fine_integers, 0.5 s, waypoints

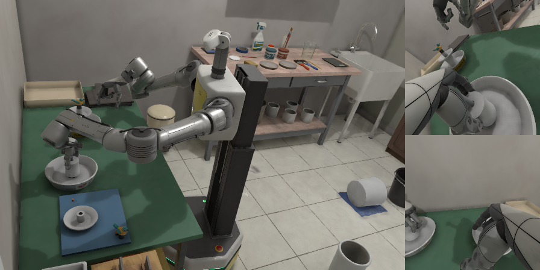R 544 -98 221, 16 46 -87, 94 -33 0, 46, tips 12 8 134, 16 93 135, 7 47 80, -11 43 71. L 687 174 85, 0 0 -100, 18 98 0, 51, tips 13 -17 134, 26 -84 135, 7 -83 135, -11 -47 60. Base. Camera 522 1380 1008, -26 -81 -53, -97 21 15
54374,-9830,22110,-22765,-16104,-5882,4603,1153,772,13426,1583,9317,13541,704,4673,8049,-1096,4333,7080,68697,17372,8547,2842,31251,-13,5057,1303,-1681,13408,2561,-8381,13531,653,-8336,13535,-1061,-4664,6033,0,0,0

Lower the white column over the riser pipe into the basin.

54349,-9825,22143,-22760,-16105,-5891,4585,1078,726,13430,1584,9331,13542,706,4677,7971,-1099,4355,7060,68750,17369,7453,2831,31226,-3,3582,1203,-3482,13108,2467,-7433,13366,753,-7536,13435,-1059,-4595,6067,8,-3,-4
